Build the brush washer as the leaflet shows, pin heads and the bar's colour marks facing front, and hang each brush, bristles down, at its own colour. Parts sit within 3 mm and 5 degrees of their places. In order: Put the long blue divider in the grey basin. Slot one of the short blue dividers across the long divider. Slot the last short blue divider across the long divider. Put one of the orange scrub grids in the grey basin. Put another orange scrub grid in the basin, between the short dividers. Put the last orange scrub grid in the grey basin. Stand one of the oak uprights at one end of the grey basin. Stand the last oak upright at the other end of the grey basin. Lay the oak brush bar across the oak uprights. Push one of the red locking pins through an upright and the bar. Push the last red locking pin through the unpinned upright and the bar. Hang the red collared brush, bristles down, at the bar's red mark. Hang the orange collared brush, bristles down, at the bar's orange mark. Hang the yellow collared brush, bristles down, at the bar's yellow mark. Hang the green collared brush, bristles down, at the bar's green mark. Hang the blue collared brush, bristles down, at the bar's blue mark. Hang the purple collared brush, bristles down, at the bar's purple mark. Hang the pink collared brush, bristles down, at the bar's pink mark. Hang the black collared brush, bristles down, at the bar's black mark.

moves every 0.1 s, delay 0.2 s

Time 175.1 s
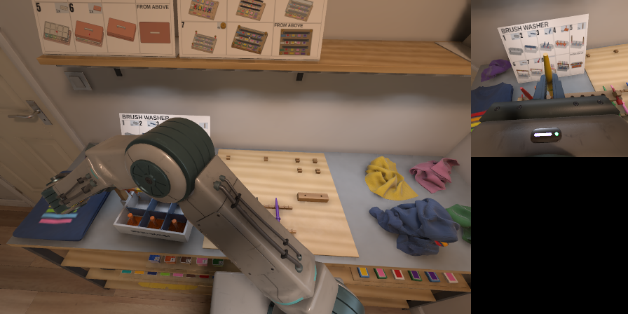C546 R410627368511551585599501486011e477551303

R501530500
R501531501
R500529500
R500524499
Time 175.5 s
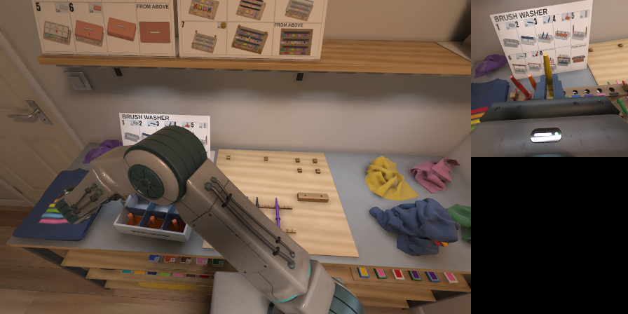C546 R410639368512551585599501486011e473556305

R500517500
R500509500
hold
hold
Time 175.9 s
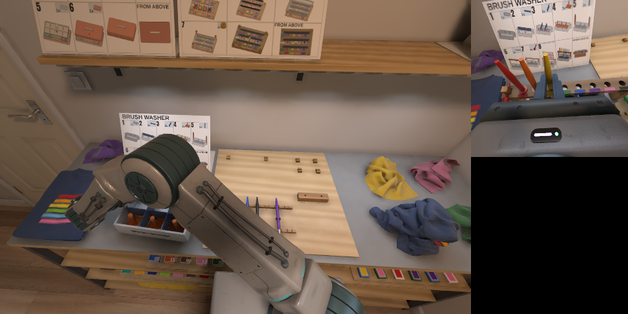C546 R410648368512551585599501486011e470561306

hold
R501499500500500500515
hold
hold
hold
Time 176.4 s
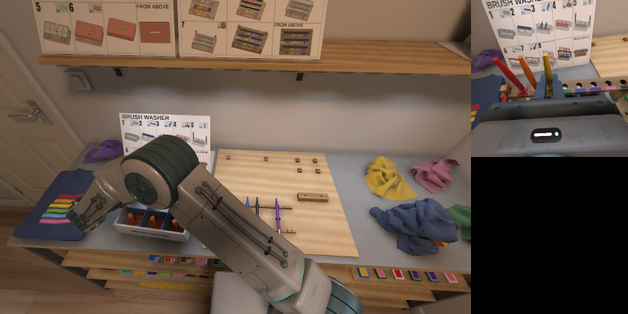C546 R410649368511551585599501486012e470562306

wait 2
R499492487499500500500
R500484475498500500500
R514477469493500500500
R531476474486500501500
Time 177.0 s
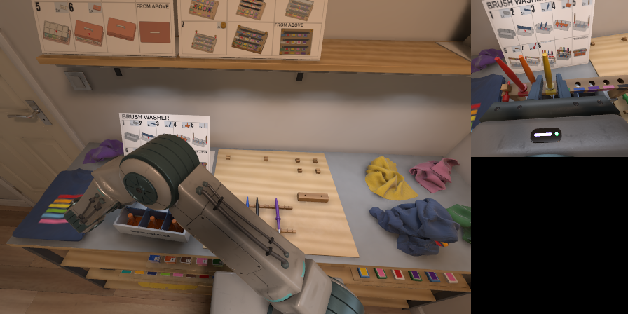C546 R410647364511551585599501486026e470561305

R544477481481500501500
R548480485480500502500
R549482487479500501500
R549482488479500501500
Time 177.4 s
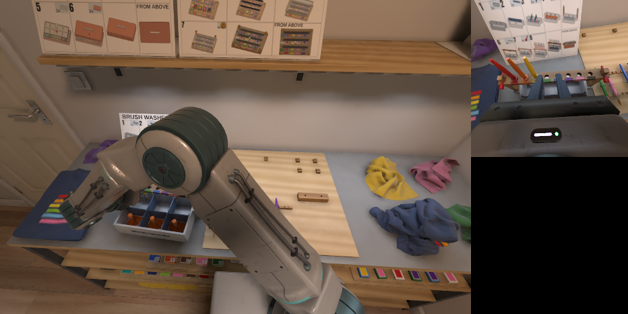C546 R422638355510566574599500487026e482546303

R548483490479500501500
R546487491479500502500e550476495
R543492493478500502500
R541497496478500502500
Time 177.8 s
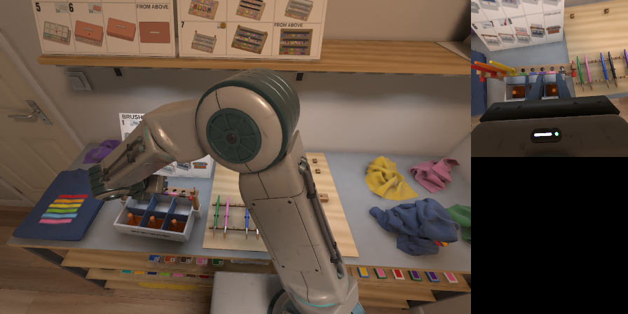C546 R441631350508584553599498488026e503532300

R537502499479499502500
R533506502479499502500
R531512505479499502500
R529517507479499502500
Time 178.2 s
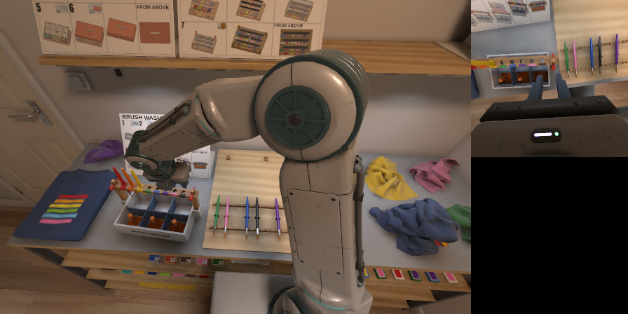C546 R456630349505596528599498490026e519527300

R526522510479499502500
R522526513479500502500
R519531516479500502500
R518534518479499503500e516537553
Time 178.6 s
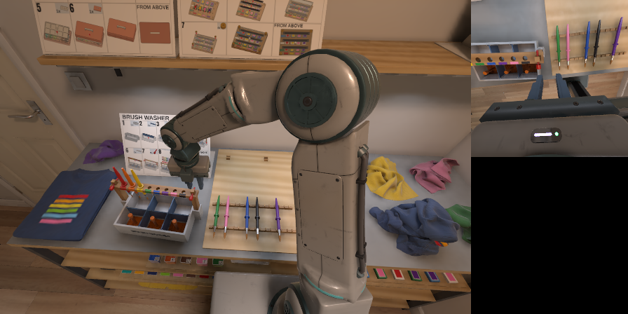C546 R467637352502600499600498492026e526530309

R517536519480499503500e516543554
R517538519480499503500
R515543517482499502500
R513549515484500502503
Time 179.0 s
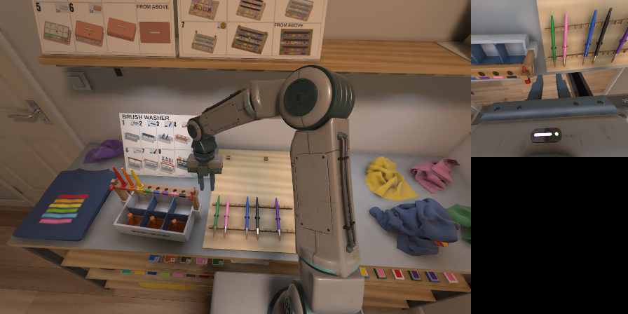C546 R473649358499597474600499493026e532543329

R510553512488500501500
R506553508492500501500
R502544503e498535519
R501532500
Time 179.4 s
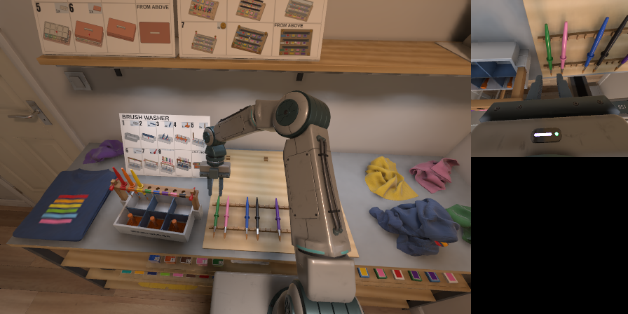C546 R479670365497587452600500494029e535564346

R501517500
hold
hold
hold
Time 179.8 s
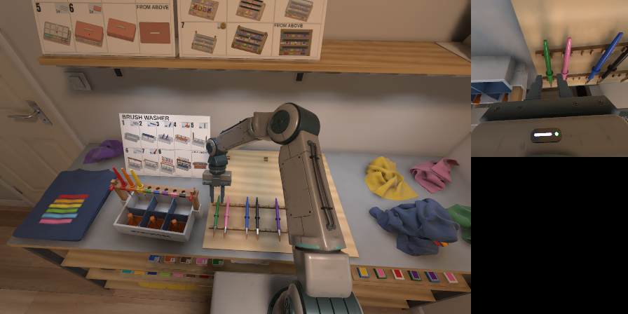C546 R479682365497587450600500494029e534575352

hold
R499509497
R499518495
R499523493
R500521494
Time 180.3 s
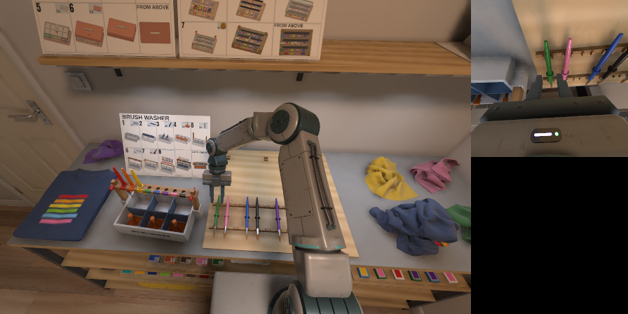C546 R479683366496587451600500494029e534575352

R500518495
R500515496
R500509498
R500504499
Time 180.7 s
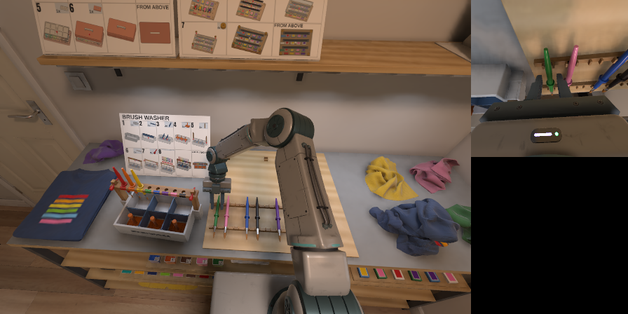C546 R479691363497587450600500494029e532580354

hold
hold
R500499500500500500471
hold
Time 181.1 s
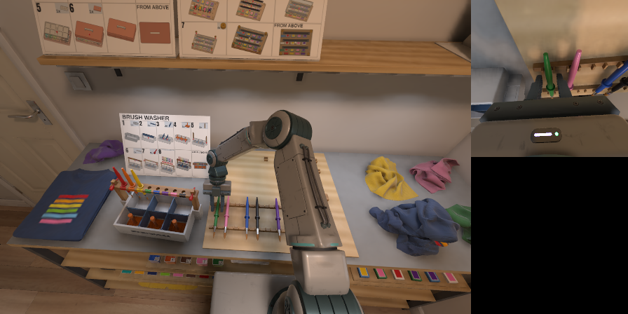C546 R479694363497587450600500494029e532581354

hold
hold
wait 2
R500485500
R500470500
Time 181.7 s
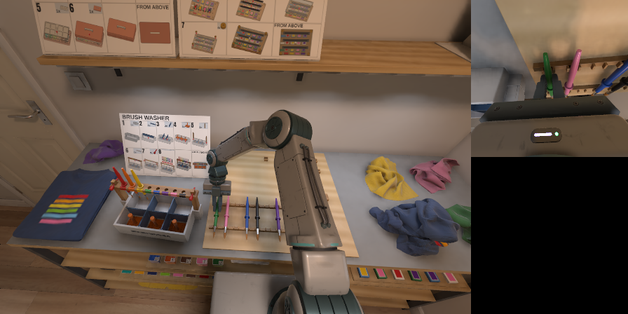C546 R479694363497587450600500494011e532581354

R500457500
R500455499e509473488
R499453500500500500500
R498453500501500500500
